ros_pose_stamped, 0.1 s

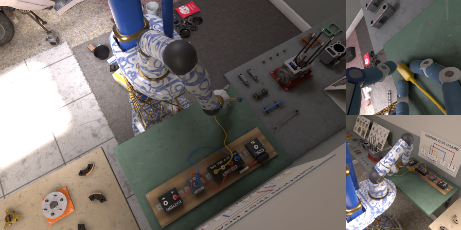R 328 241 19, -30 64 -71, 30 -64 -70, 24, tips 0 -20 147, 18 9 147, -18 9 146. Base. Camera 647 -227 1013, -33 18 -93, 51 86 -2
pose: {position: {x: 0.3283, y: 0.2405, z: 0.0190}, orientation: {x: -0.902, y: -0.201, z: 0.082, w: 0.372}}
gripper: {position: 0.0244}
thumb: {thumb_x: 0.0000, thumb_y: -0.0202, thumb_z: 0.1470}
index: {index_x: 0.0181, index_y: 0.0088, index_z: 0.1466}
middle: {middle_x: -0.0181, middle_y: 0.0090, middle_z: 0.1464}
base: {forward: 0.0000, left: 0.0000, turn_left: 0.000}

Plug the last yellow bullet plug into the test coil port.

pose: {position: {x: 0.3285, y: 0.2406, z: 0.0161}, orientation: {x: -0.903, y: -0.201, z: 0.083, w: 0.372}}
gripper: {position: 0.0158}
thumb: {thumb_x: 0.0000, thumb_y: -0.0142, thumb_z: 0.1460}
index: {index_x: 0.0131, index_y: 0.0078, index_z: 0.1466}
middle: {middle_x: -0.0149, middle_y: 0.0088, middle_z: 0.1461}
base: {forward: 0.0001, left: 0.0000, turn_left: 0.000}
